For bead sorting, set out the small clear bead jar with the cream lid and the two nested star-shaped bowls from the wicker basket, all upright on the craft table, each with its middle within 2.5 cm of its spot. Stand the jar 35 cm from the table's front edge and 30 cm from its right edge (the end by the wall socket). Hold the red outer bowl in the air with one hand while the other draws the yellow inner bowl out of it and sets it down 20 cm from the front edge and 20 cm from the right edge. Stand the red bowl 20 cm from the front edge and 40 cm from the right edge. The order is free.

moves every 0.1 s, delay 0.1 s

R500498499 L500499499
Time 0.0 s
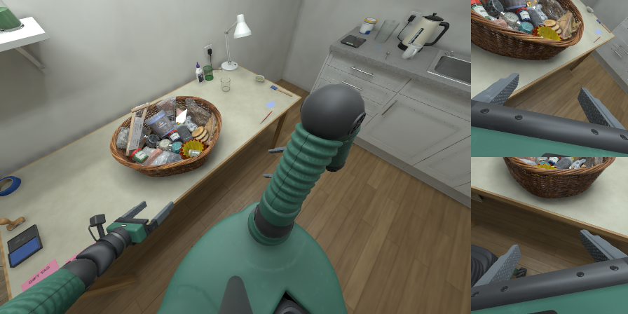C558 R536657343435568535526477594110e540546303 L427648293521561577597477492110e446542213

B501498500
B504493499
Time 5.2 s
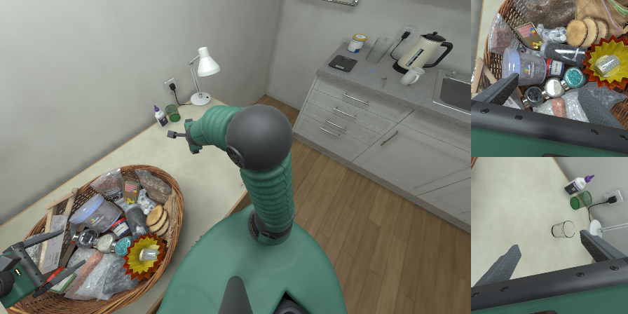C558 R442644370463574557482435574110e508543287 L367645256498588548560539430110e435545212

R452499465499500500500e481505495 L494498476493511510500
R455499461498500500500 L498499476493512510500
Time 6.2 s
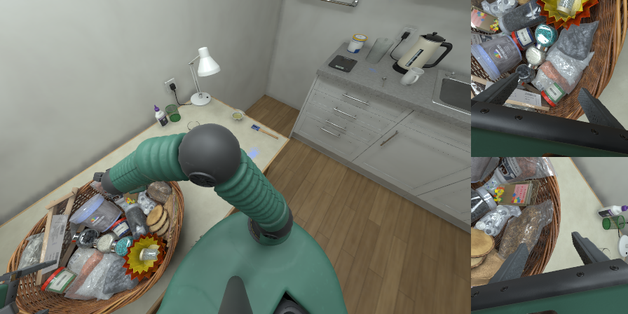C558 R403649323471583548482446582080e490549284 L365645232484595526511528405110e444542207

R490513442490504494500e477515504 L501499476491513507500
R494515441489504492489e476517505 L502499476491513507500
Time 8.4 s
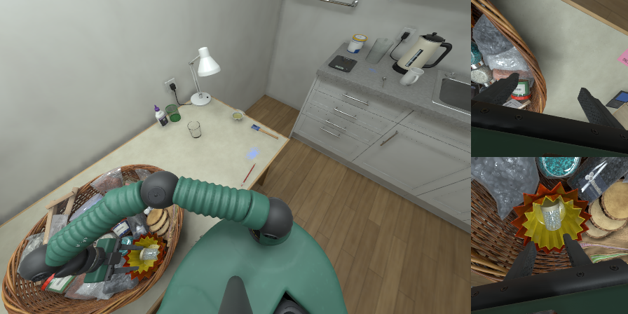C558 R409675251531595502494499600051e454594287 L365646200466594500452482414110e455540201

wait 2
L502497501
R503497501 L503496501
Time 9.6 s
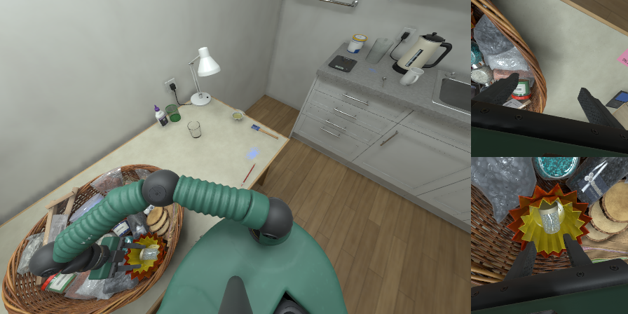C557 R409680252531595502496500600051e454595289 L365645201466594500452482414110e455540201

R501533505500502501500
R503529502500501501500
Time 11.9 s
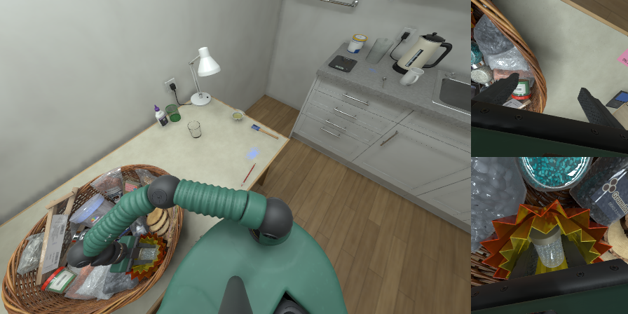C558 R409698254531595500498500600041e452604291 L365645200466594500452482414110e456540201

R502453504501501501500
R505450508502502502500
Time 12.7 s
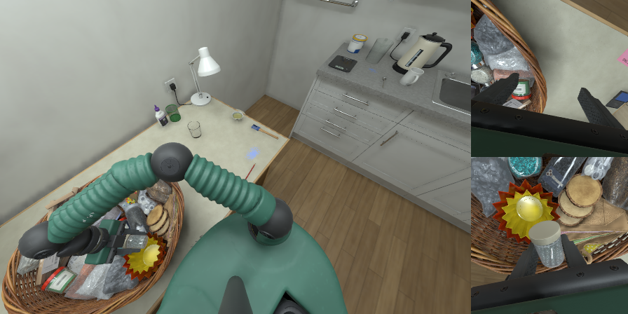C557 R414659265522597507505492600041e466576299 L365645200466594500452482414110e456540201

R519481551507505511500 L503499505500505500500
R519490555508505512500 L505500508500509499500
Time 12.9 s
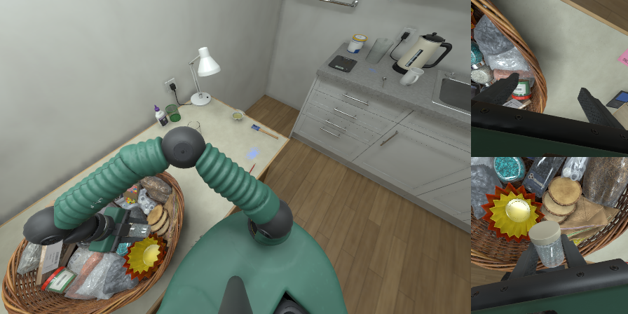C558 R418653274516598510509488599041e474568304 L365645201466594500451483415110e455540201

R519496556508505512500 L507502511500513498500
R519498556508505512500 L507503513500516497500
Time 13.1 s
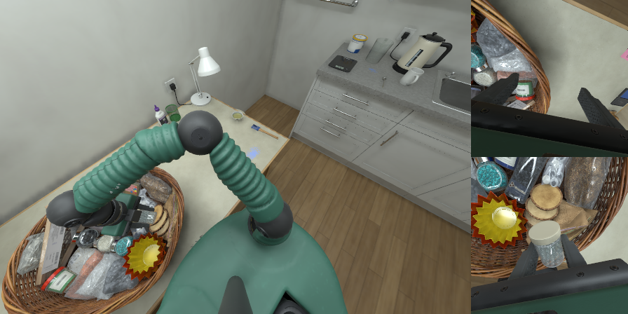C558 R421651285507599515514484598041e484561307 L366645202467594502446483418110e455540201

R519499555507506512500 L507503514500518497500
R519499556507506513500 L508503515499518497500
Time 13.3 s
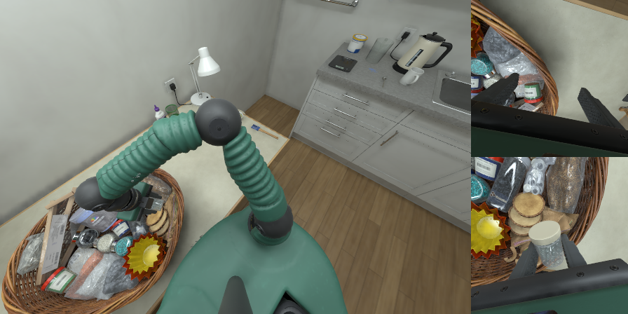C558 R425651297499598520519480596041e494555308 L367646205470595505437484424110e454540201

R519499556508505513500 L509503515499518497500
R519498555508505513500 L509503515500518497500
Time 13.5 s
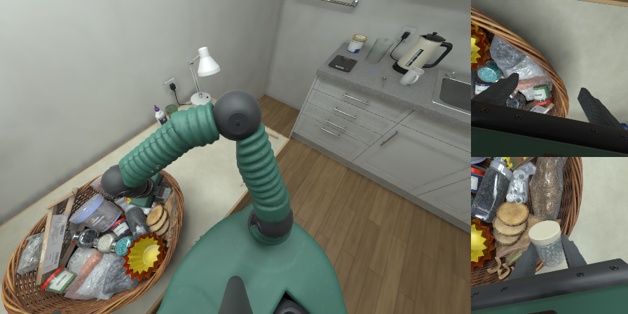C558 R428651308491596525525478594041e503551307 L368647208473596509427485434110e453540201

R519497555508505513500 L508503514500519497500
R519497556508505513500 L508503514500519497500
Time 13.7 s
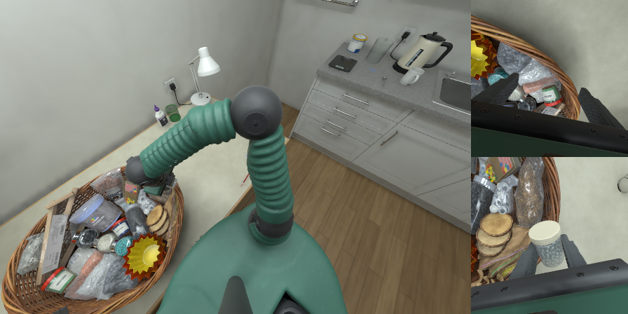C558 R432651320483594531531475592041e510547304 L370648211476596512418487444110e452540202

R519498556508505512500 L508503515500518497500
R519498556508506513500 L508503514500518497500
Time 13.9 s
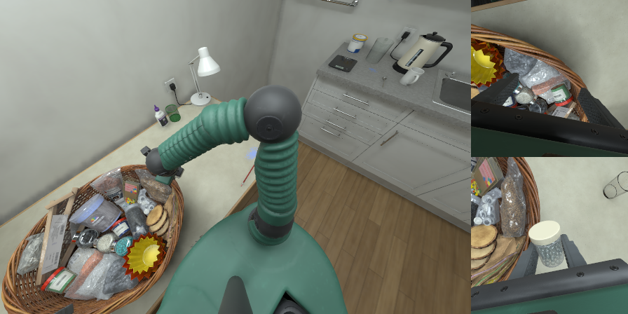C558 R435651332476590537536473589041e516544300 L371649214480597515411489456110e450540203

R519497556508506513500 L508503514500518496500
R519498553507505513500 L508503513500517497500
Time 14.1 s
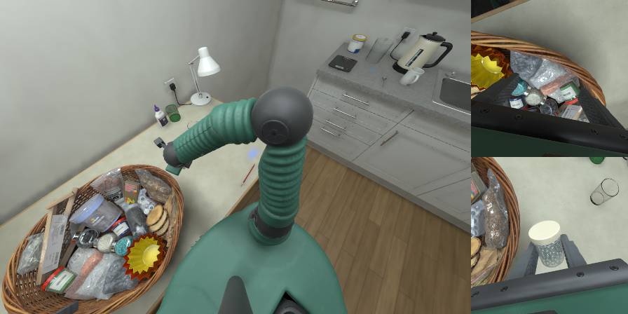C558 R439651344470585543542472586041e518543297 L372650217485597517406491468110e448541204

R518500547506504511500 L508502512500516497500
R518502543505504510500e513507526 L508502511500515497500
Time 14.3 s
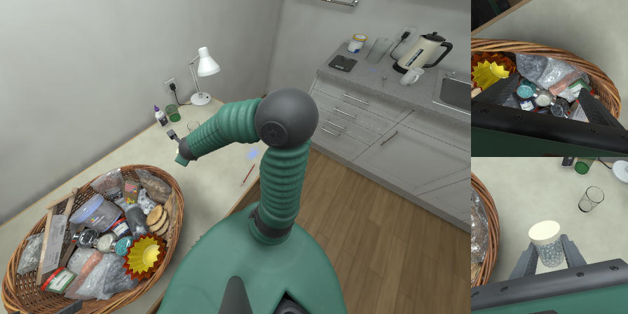C558 R443651355464580548548472583041e519543296 L374651220490598518402493480110e446541205

R519505545506504511500e528516546 L508502512500515497500
R519507550506504513500e543527559 L508503513500517497500
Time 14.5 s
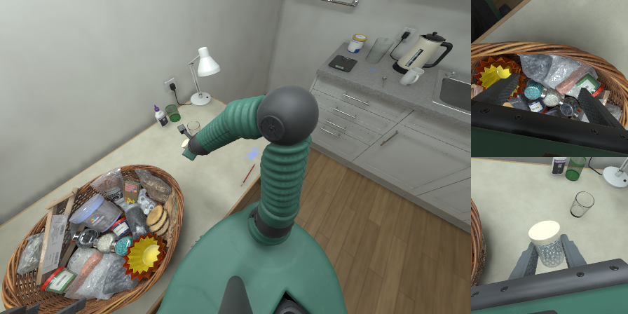C558 R447652364460576551552473581041e521544301 L375652222494598519400495491110e445542206

R520510552506504514500e552539562 L509503514500518497500
R522513552506504515500e557549557 L509504513500518497500
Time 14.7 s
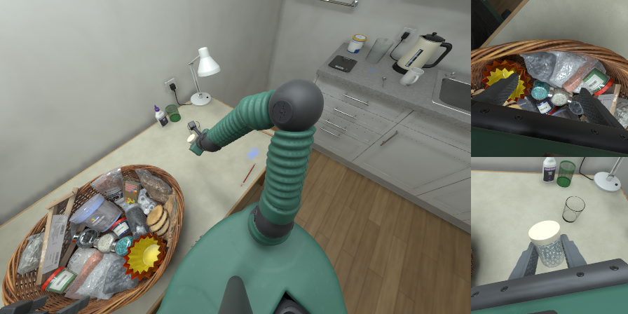C558 R451654374455571555556474579041e529549312 L377653225498598519400498503110e443542207

R523517549505504514500e557557550 L509505513500518498500
R524520547504503514500e555563540 L510507512501518498500
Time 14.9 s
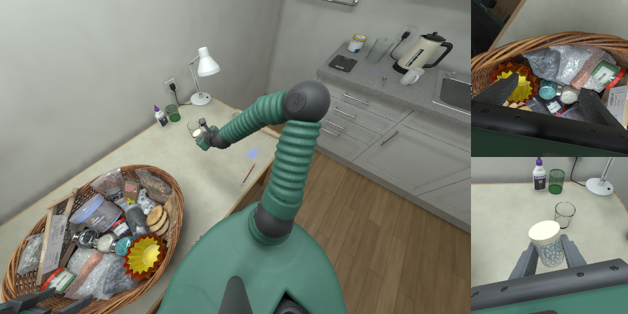C558 R455657384450564559561477576041e540558323 L378654228503598519401500517110e440543207

R524524545504503513500e553568531 L510508511502518497500
R525527543504503513500e549573522 L510510510502518497500
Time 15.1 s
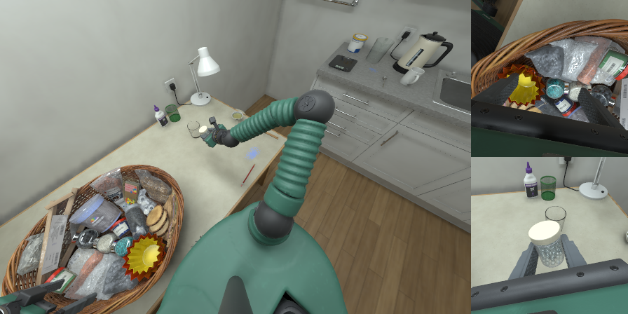C558 R459662393446558561564482574041e551570332 L380655230507598519405501530110e438543208

R524528542503502512500e545576513 L510513510503518498500
R524529541503502512500e539580505 L512515510504518498497
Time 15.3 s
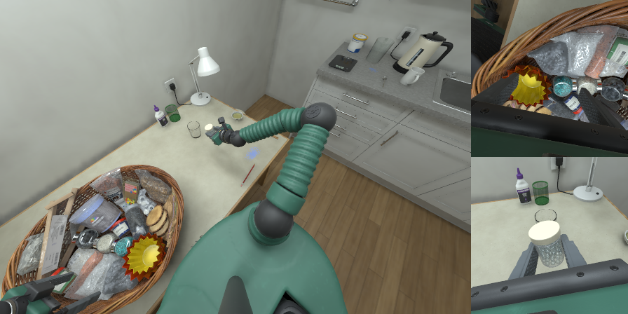C558 R464667402442551563567486573041e561584336 L382658233512597519409503542110e436544210

R524531539503502512500e532583498 L513517509505518498500
R522535535503502512500 L513519509505517498500
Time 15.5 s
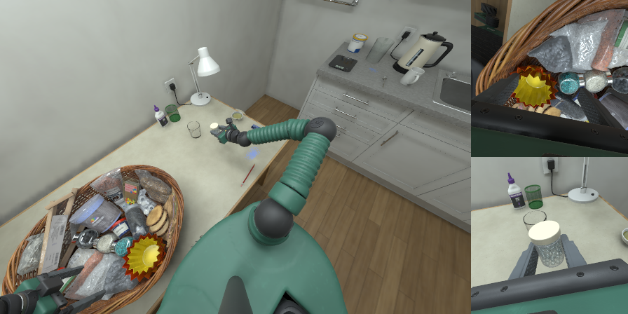C558 R469674411439545565569491572041e570600337 L384661235516597519416503554107e433546210

R516540525502502509500 L512519508505516498500
R509544514501502507500 L511518507505515498500
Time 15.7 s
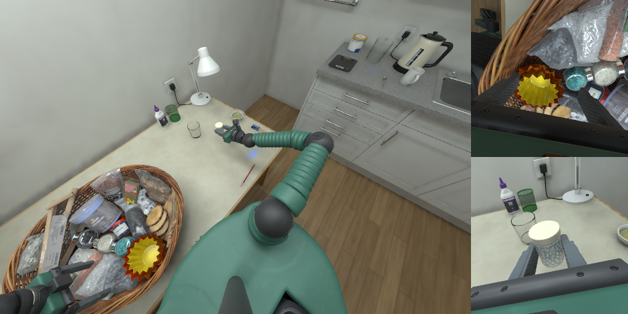C558 R474681419436539566570495571041e575617336 L387665237520596520423502564107e429547211

R503537505501502505500 L508514505504512499500
R500526501 L506509502503508499500
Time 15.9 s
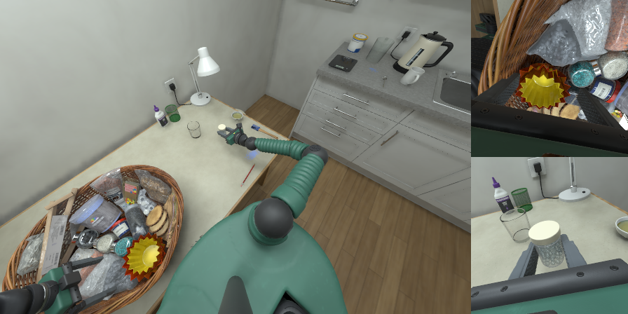C558 R476690422434535567571498571041e577632333 L389669239524595521431501573107e426549212

R500513499 L503504500502504499500
L501501499
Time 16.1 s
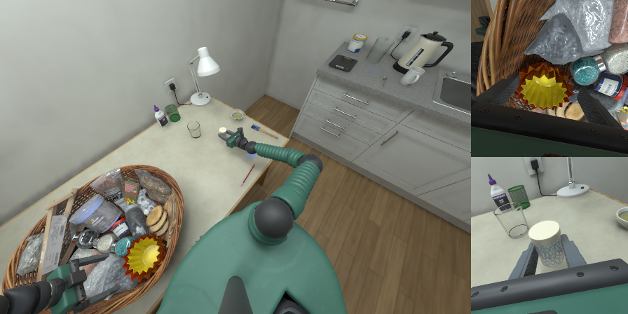C558 R476696423434533568572500570041e576642330 L391672240526594521436500577107e424550212

hold
hold
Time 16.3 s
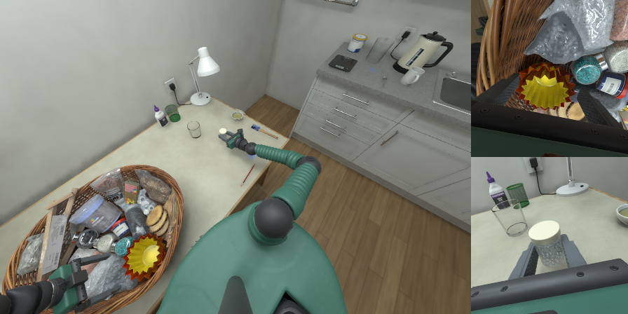C558 R476698423434533568572500570041e576643330 L391672240527594522437500578107e424550213

hold
hold
R499497498 L499499497
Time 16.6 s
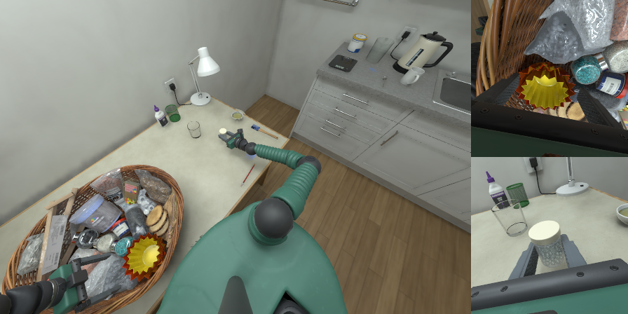C558 R476698423434533568572500570041e576643330 L391672240527594522437500578107e424550213

R499497498500500501500
R499497498
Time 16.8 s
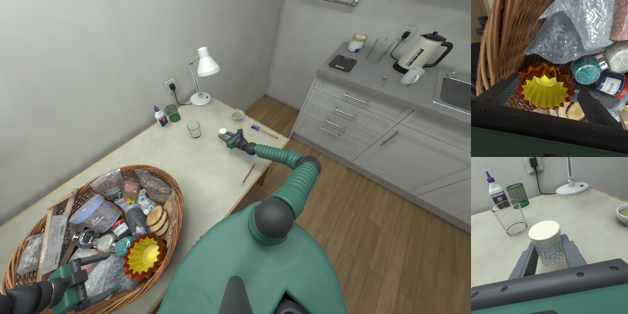C558 R476698423434533568572500570041e576643330 L391672240527594522437500578107e424550212

hold
hold
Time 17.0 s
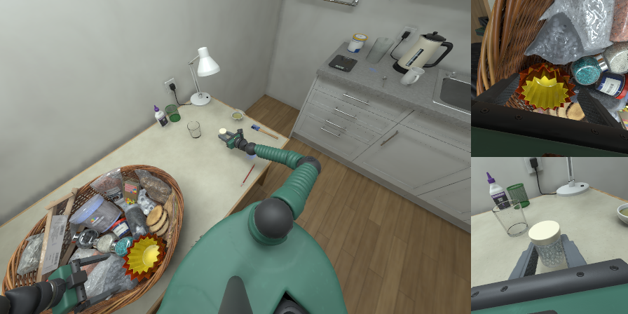C558 R476697423434533568572500570041e576643330 L391672240527594522437500578107e424550212

R500501499 L502509500
R500504499 L504519501
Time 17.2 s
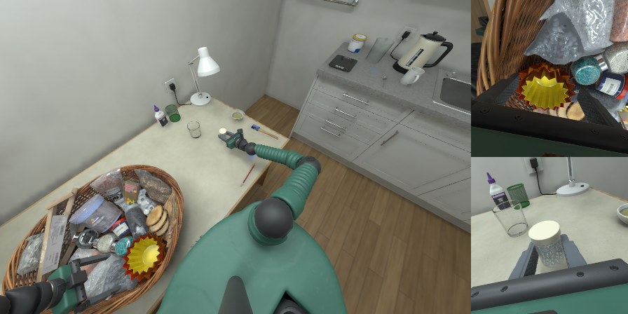C558 R476697423434533568572500570041e576643330 L391672240527594522437500578107e424550212

R499506499 L505527501500501500500
R499506498 L505530502
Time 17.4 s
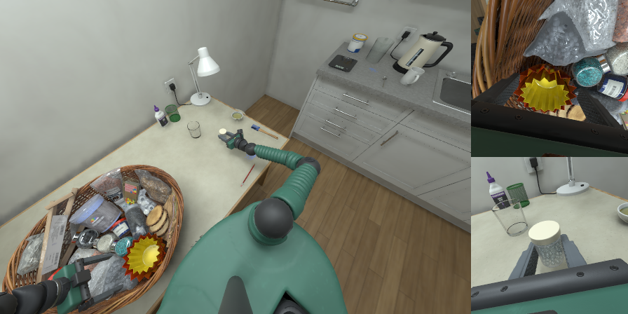C558 R476699423434533568572500570041e575645330 L391676240527594522437500578107e421552213

R499506498500499499500 L505528502500500501500
R500506499 L505524502
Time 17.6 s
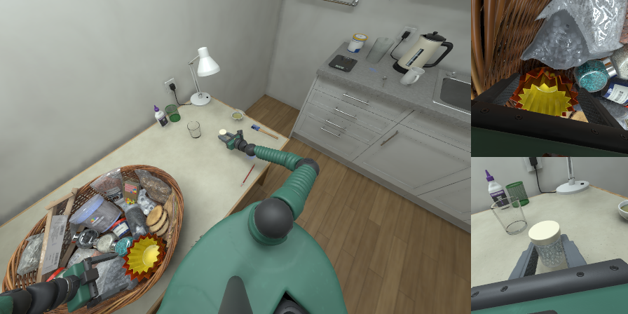C558 R476700423434533568572500570041e575646329 L393683241527594521438500578107e417555214

R500506499 L505519502
R500505499 L504516502
